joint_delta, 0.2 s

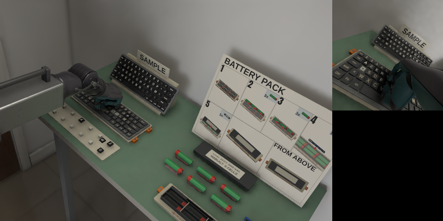R joints -4 82 171 -1 -46 9, 804 74 1, 0 8 -100, 100 -5 -1, 0, tips 18 34 104, 19 60 104, 7 33 76, -8 29 69, -17 30 61. Torso joints 649. Base. Camera 216 -596 811, 61 42 -67, 66 -75 12

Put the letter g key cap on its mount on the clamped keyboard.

R500500500500500500503t500497500i499504501m500501503r500501503l500500502 B500500500
